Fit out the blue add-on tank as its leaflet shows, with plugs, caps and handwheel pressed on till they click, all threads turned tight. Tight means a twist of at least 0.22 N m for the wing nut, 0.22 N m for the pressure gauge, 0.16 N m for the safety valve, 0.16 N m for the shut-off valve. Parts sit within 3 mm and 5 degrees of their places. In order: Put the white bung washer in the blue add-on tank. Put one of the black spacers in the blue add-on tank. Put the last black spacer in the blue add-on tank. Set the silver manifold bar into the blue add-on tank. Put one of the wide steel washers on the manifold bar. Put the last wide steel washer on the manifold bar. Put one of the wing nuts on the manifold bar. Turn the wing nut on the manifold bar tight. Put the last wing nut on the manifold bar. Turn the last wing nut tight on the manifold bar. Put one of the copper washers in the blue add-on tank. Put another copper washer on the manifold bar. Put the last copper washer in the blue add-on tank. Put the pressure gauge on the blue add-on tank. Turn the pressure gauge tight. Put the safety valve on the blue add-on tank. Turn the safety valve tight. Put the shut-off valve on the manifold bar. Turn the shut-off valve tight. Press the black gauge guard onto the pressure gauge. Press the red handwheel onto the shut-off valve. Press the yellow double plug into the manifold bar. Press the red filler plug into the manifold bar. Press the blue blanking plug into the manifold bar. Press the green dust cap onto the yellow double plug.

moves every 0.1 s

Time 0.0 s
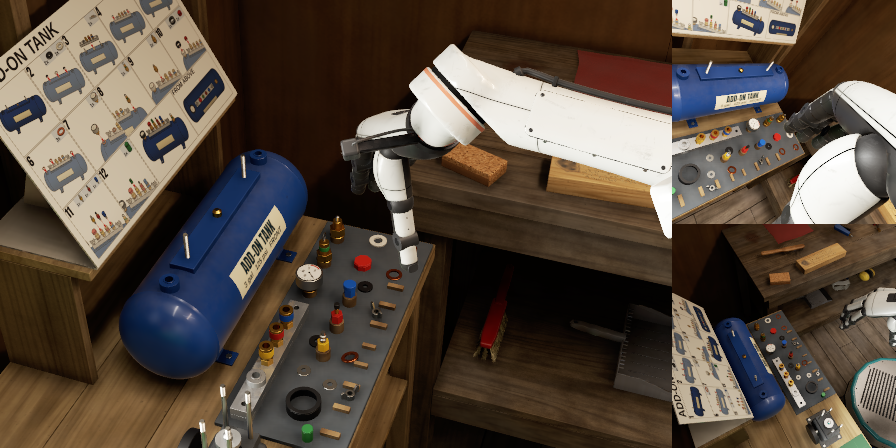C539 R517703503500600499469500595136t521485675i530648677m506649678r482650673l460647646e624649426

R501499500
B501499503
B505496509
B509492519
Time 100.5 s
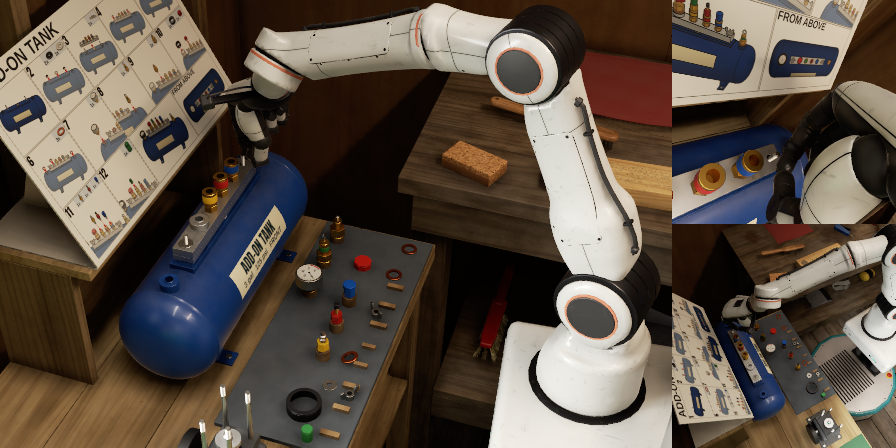C539 R466754611503600499463502593000t524557654i527575656m509562596r486558586l469557578e565657526

R490496528501492503500
R493501519501495502500
R496502510501497502500
hold
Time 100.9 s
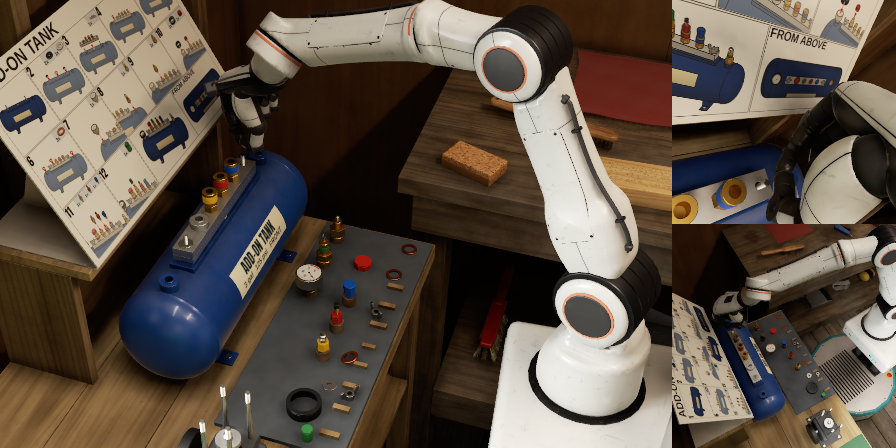C539 R463754618501600499457501590000t524557654i527575656m509562596r486559586l469557578e562660531

hold
R505496491501502501500
R509494481501506500500
R514498466501511499500
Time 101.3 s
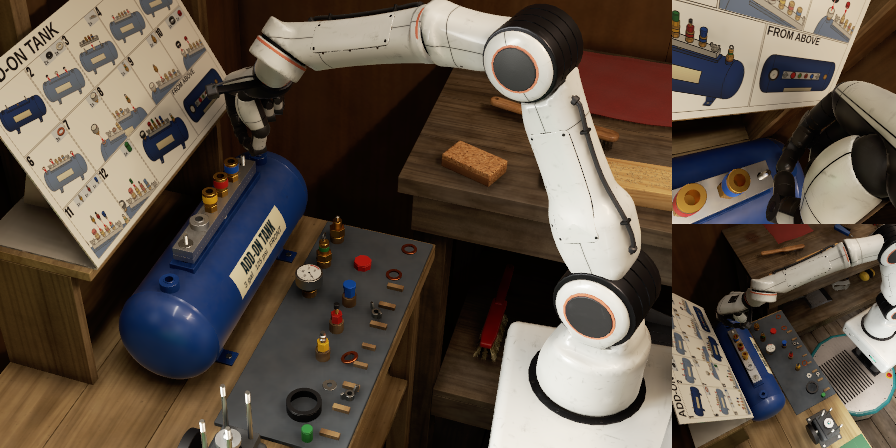C539 R465753613500600500463500593000t524557654i527575656m509562596r486559586l469557578e564658529

R518507455501516498500
R521513448501522497500
R523516446500526497500t500501500
R522519447499528496500t500497500i500504500m500500502r500500502l501500501
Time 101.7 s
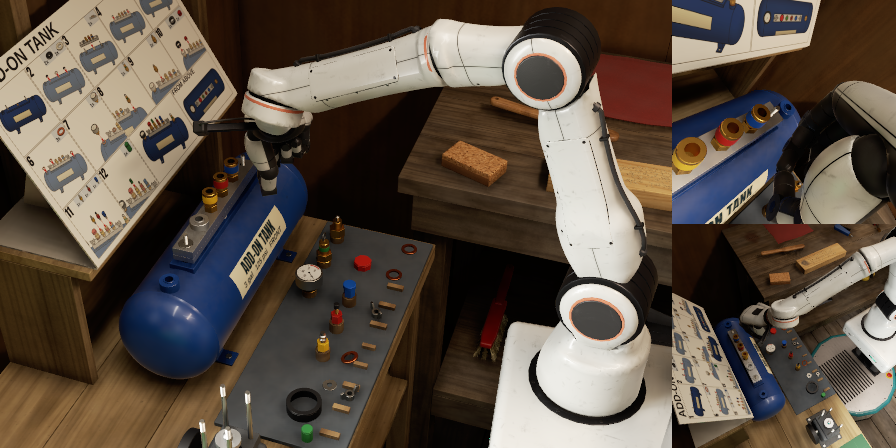C539 R475759591502600501497499600000t524557654i527575656m509562596r486559586l469557578e568654519

R522521448499529495500t500488501i499513500m500499505r500500503l501499503
R521522450498530495500t500483501i498518500m500500508l501499506
R521523450498531495500t500485501i497515500m500500507r500500503l500499505
R520525451497532495500t500492500r500500503
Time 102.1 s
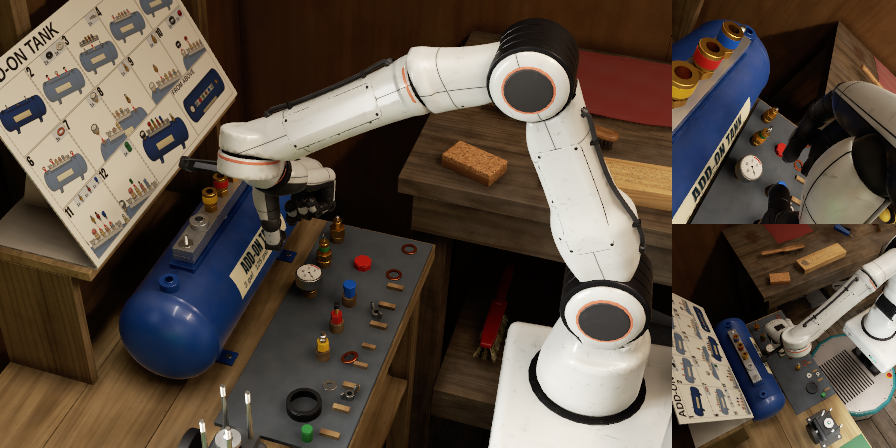C539 R484768569506600498541499591016t524540655i525593656m509562605r486558590l470555584e562656515

R520527452496532496500r500500503
R521530453496531496500r500499502
R520531455496530496500r500499502
R520535455496529497500
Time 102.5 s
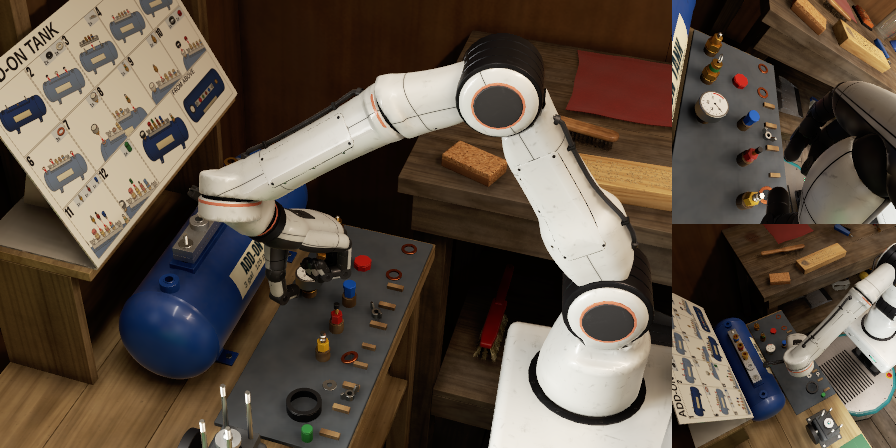C539 R493781550507599491578500563018t524538655i524595656m509562606r486557593l469555584e553660514

R520538457496528498500
R517540463496524498500
R514538471496519498500
R510533480496514499500
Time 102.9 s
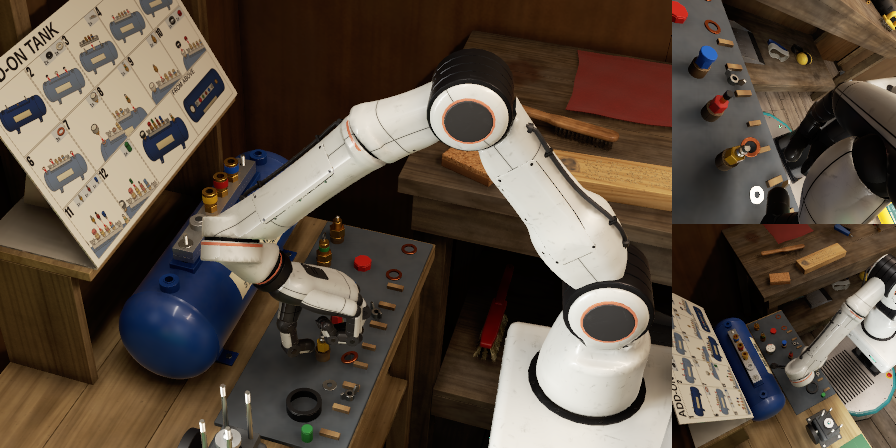C539 R499798535506599486594499534018t524539655i524595656m509562606r486557593l470555584e544666515

R506526488497510500500
R503519494498506500500
R502514497498503500500
R501507498499502501500
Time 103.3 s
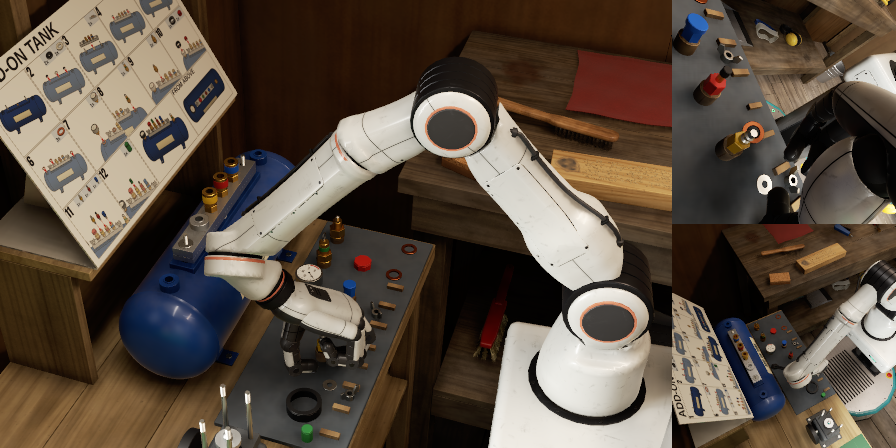C539 R500806533505598484597499526018t524539655i524595656m509562606r486557593l470555584e540670516

hold
hold
hold
R501507499
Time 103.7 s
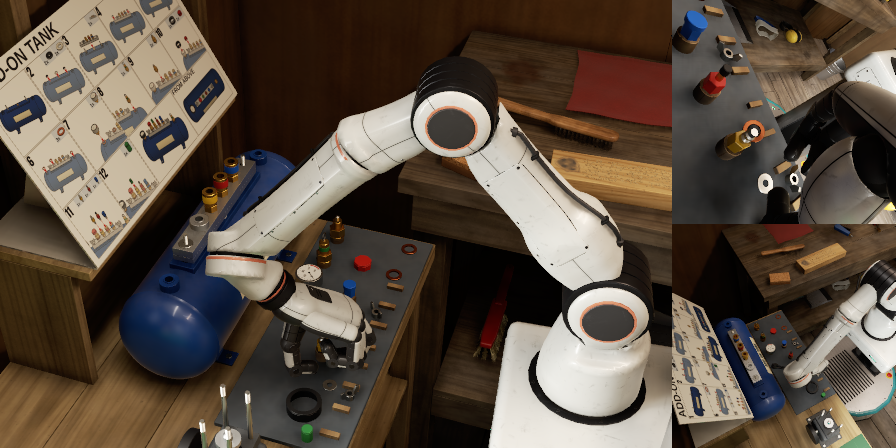C539 R500807533504599483597500525018t524539655i524595656m509562606r486557593l470555584e540670516

R501515499
R501516498
R501512498t500503500i500498500
R501510499t500505500i500495500
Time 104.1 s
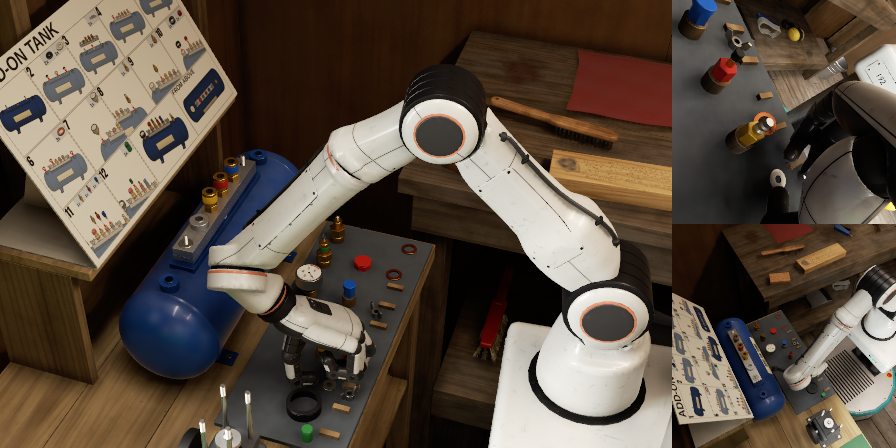C539 R500813532505599483597500525016t524540655i524594656m509562606r486557593l470555584e536673517

R501509499
R501506499t500503500i500496501
Ri500497502
Rt500501500i500497501
